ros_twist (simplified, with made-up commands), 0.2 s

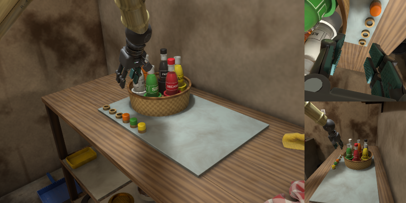R 767 40 187, 10 49 -87, -98 19 -1, 48. Camera 141 -732 581, 62 64 -45, 69 -72 -6

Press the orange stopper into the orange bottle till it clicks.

twist: {linear: {x: -0.076, y: -0.020, z: -0.214}, angular: {x: 0.00, y: 0.00, z: 0.00}}
gripper: {position: 0.048}
